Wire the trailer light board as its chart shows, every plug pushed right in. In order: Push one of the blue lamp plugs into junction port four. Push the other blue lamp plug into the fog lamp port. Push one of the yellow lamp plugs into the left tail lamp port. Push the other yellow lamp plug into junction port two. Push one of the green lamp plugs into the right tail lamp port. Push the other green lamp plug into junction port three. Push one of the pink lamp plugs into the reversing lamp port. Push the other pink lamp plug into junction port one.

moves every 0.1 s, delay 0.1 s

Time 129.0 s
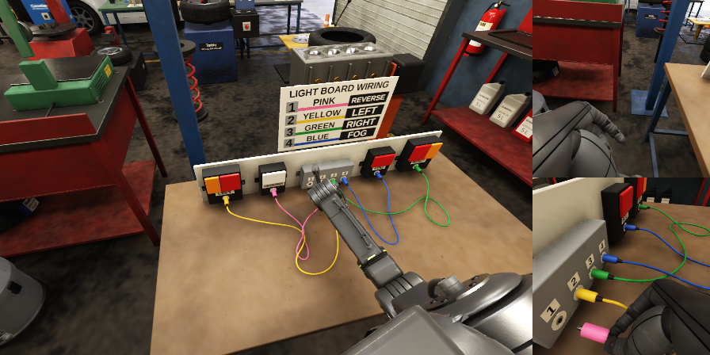C544 R547660388468578554595526518000t513527605i514543605m506537556r492535550l482534546e566621289 L383631273561576520556477420026t512488604i513434606m505464562r492466555l482467550e396594175 E473545

hold
hold
R500500500500501500500
hold
hold
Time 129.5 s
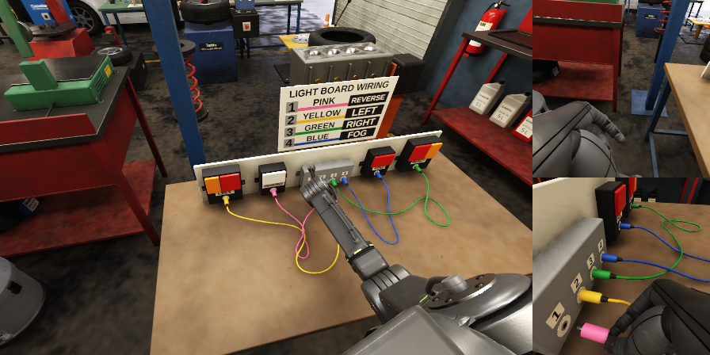C544 R546661391473578556596525511000t513527605i514543605m506537556r492535550l482534546e561620292 L383631273561576520556477420026t512488604i513434606m505464562r492466555l482467550e396594176 E473545

R500499503501498500500
R500499506502496500500
R500498508502496500500
R499499507501497501500
R499499506
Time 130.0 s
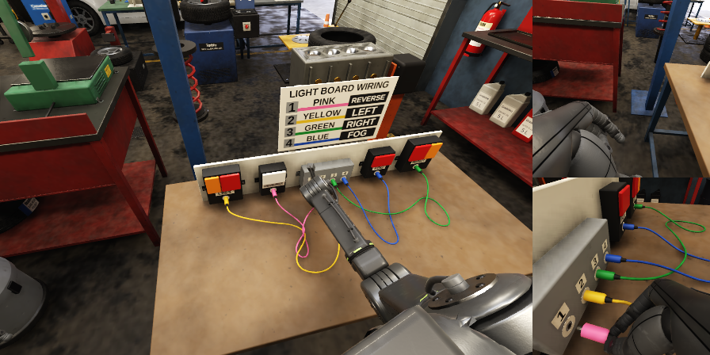C544 R546661392471578556596525514000t513527605i514543605m506537556r492535550l482534546e561620293 L383631273561576520556477420026t512488604i513434606m505464562r492466555l482467550e396594176 E473545

R499500505
R499499505
R499499504
R500499503
hold
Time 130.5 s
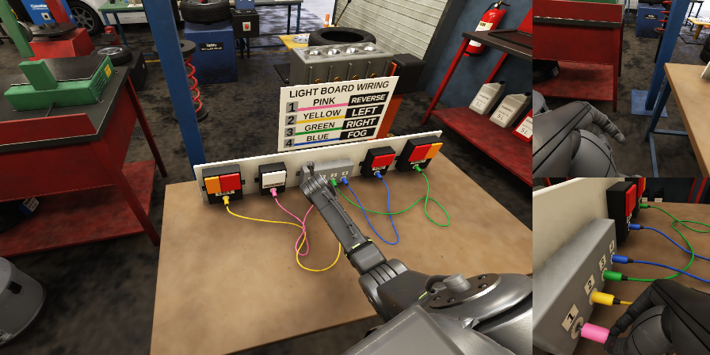C544 R545661395470577556595526515000t512527605i514543605m506537556r492535550l482534546e560619295 L383631273561576520556477420026t512488604i513434606m505464562r492466555l482467550e396594176 E473545

hold
hold
R499500503t502513496i502490496
R499500505t502518494i503486494m500500499r500500499l500500499
R498500506t502520493i503484493m500500498r500500498l500501498
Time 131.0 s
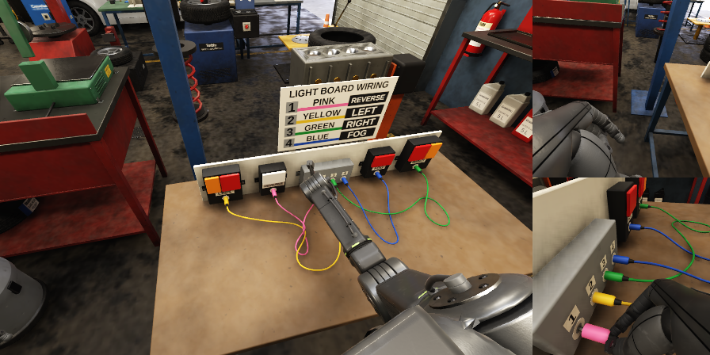C544 R545661395470577556595526515000t512527605i514542605m506537556r492535550l482534546e560619296 L383631274561576520556477420026t512488604i513434606m505464562r492466555l482467550e396594176 E473545

R497500507t503521493i503484492
R496500508m500500498r500501498l500501498
R496500509
R496499510
R496499510
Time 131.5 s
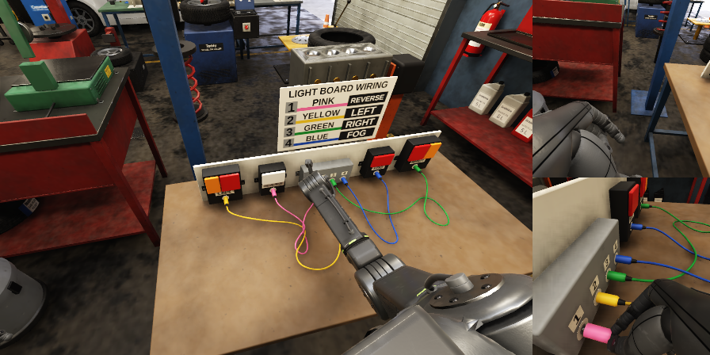C544 R544661397470577556595526515000t510530605i514544606m506537554r492536548l482535543e558618298 L383630274561576520556477420026t512488604i513434606m505464562r492466555l482467550e396594177 E473545

hold
hold
hold
hold
R498501503t504515495i503484494
R499501500t503502499i501499499m500500503r500499501l501498502
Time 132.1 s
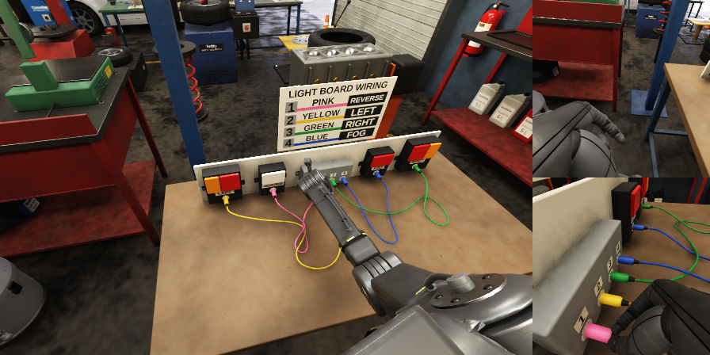C544 R544660398470578556596526515000t510530605i514545606m506537554r492536547l482535543e558618299 L383630274561576520556477420026t512488604i513434606m505464562r492466555l482467550e396594177 E473545

R500501498t502488500i499515500m499500506r500498506l501497504
R500501498t502483500i499521500m499501506r500497506l500499504
R501500497t501482500i499525498m500500505r500499506l500500503
R503496495t500490499i499513498m500499503l500500501
R505488492i500503499m500499502l500500501
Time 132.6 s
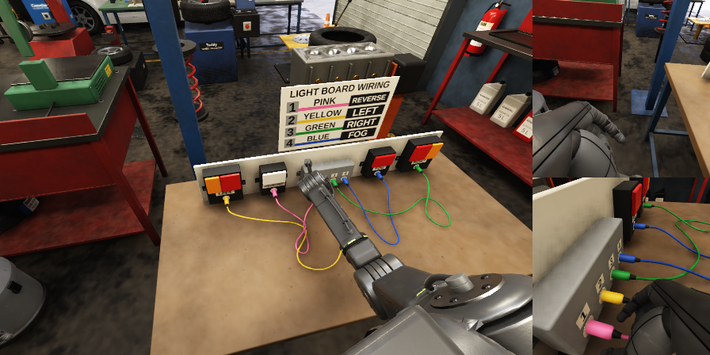C544 R544661396470577556595526515027t512513605i513569605m505537561r492533555l482533548e559619296 L383631273561576520556476420026t512488604i513434606m505464562r492466555l482467550e396594175 E473545

R507481489500498500500t501500500l500500501
R509474484500492500500t500501500m500500501e526500487
R511469479500485500500i500499500l500500502
R510468472500473499500
R507470466501462499500
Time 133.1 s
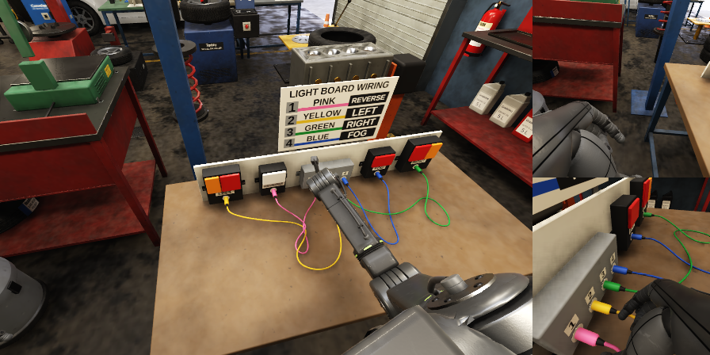C544 R547651390463577552593525528026t513513604i513566605m505537562r492534555l482533550e569619290 L383631273561576520556477420026t512488604i513434606m505464562r492466555l482467550e396594175 E473545

R501476460501454499500e569480468
R496480456502449499500e571470469
R492484450503446499500
R489485445504446499500
R487484437505449498500
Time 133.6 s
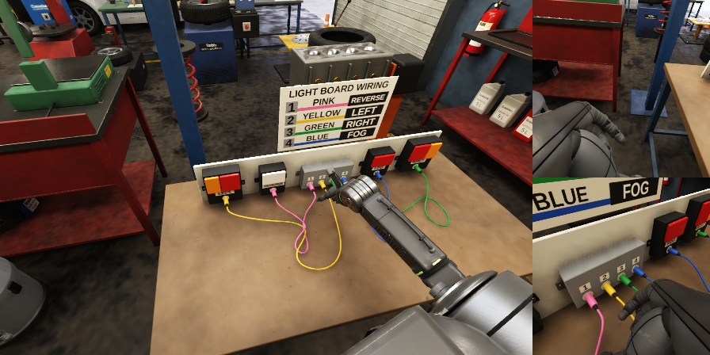C544 R545643372441578521557521580026t512513604i513566605m505537563r492534555l482533550e596608278 L383631274561576520556477420026t512488604i513434606m505464562r492466555l482467550e396594176 E473545

R485483432507453498500
R484483430508461499500
R484484433508469500500
R487487444507479500500
R491490458506487500500
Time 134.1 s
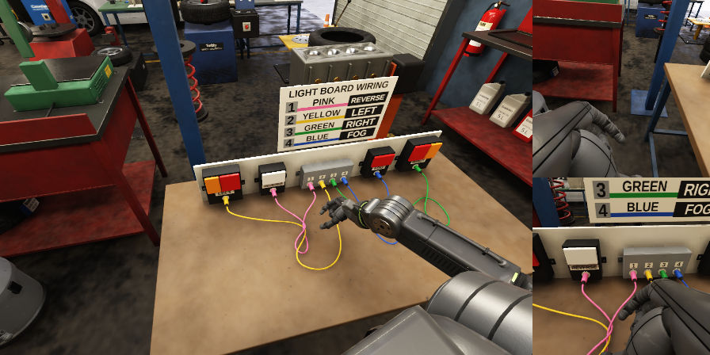C544 R539637346439579498511511599026t512513604i513566605m505537563r492534555l482533550e611593265 L383631274561576520556477420026t512488604i513434606m505464562r492466555l482467550e396594176 E473545

R495494475
R498497487501496501500
R499499495500498501500
hold
hold
